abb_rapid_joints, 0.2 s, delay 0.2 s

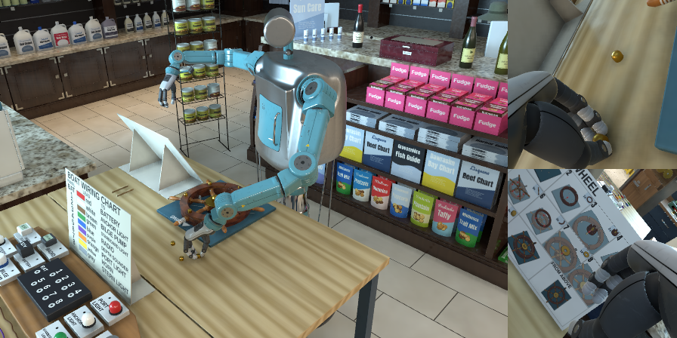R joints -30 82 39 90 108 -67 -42, 398 -521 264, 0 0 -100, 83 56 0, 32, tips 15 23 124, 21 71 126, 4 71 125. L joints 45 42 -55 64 66 -37 -10, 564 331 15, 0 0 -100, -93 36 0, 7, tips 15 -35 124, 22 -56 125, 4 -57 125. Torso joints 425. Base. Camera 891 1546 991, -36 -81 -47, -91 42 -3
T_ROB_R: MoveAbsJ [-30.1,82.4,38.9,90.3,107.5,-67.0,-42.2], vmax, fine, tool0;
T_ROB_R: g_MoveTo 32.4;
T_ROB_R: Set_thumb [14.7,23.4,124.3];
T_ROB_R: Set_index [21.4,70.7,125.5];
T_ROB_R: Set_middle [4.0,70.8,125.4];
T_ROB_L: MoveAbsJ [44.9,42.5,-55.4,63.8,66.4,-37.4,-9.7], vmax, fine, tool0;
T_ROB_L: g_MoveTo 7.1;
T_ROB_L: Set_thumb [15.1,-34.8,124.0];
T_ROB_L: Set_index [21.8,-56.4,125.5];
T_ROB_L: Set_middle [4.2,-57.4,125.4];
Set_torso [425.2];
Set_base [0.0,0.0,0.0];

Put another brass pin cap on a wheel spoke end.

T_ROB_R: MoveAbsJ [-30.1,82.4,38.9,90.4,107.4,-67.0,-42.2], vmax, fine, tool0;
T_ROB_R: g_MoveTo 32.3;
T_ROB_R: Set_thumb [14.8,23.4,124.4];
T_ROB_R: Set_index [21.4,70.6,125.5];
T_ROB_R: Set_middle [4.0,70.7,125.4];
T_ROB_L: MoveAbsJ [45.5,44.6,-55.0,68.1,65.0,-39.9,-6.6], vmax, fine, tool0;
T_ROB_L: g_MoveTo 0.0;
T_ROB_L: Set_thumb [16.2,-46.7,120.4];
T_ROB_L: Set_index [21.0,-48.3,122.7];
T_ROB_L: Set_middle [4.4,-52.6,123.2];
Set_base [-0.1,0.1,0.0];
